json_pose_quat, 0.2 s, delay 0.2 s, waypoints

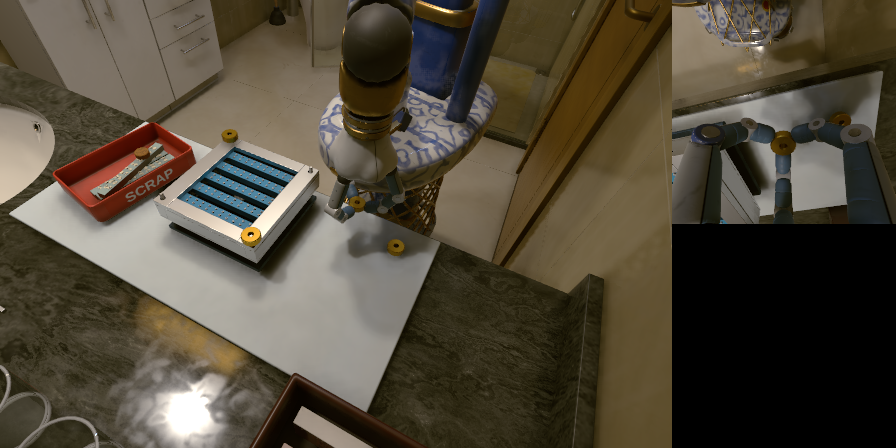R 392 199 51, 1 1 -100, 51 86 1, 21, tips 0 -19 132, 15 8 133, -17 9 132. Camera 722 414 481, -51 -39 -77, -65 76 4
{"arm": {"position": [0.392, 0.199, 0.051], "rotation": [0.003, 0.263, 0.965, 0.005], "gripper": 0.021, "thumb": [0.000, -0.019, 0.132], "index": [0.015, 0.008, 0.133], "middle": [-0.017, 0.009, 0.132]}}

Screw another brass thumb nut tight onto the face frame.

{"arm": {"position": [0.457, 0.123, 0.091], "rotation": [0.002, -0.069, 0.998, 0.000], "gripper": 0.006, "thumb": [0.000, -0.017, 0.131], "index": [0.009, 0.006, 0.129], "middle": [-0.011, 0.006, 0.129]}}
